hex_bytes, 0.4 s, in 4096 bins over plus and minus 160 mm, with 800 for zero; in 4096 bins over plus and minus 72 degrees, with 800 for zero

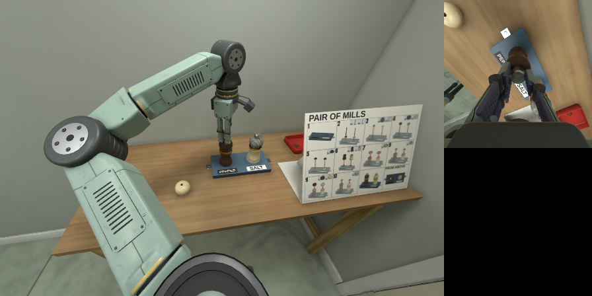R 15 320 432, 0 100 0, 37 0 93, 24. Base. Head -9 41. Camera 1340, 0 66 75, 100 0 0

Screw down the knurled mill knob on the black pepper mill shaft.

7FC7FC8037FA7F6D46E1D800800800800800
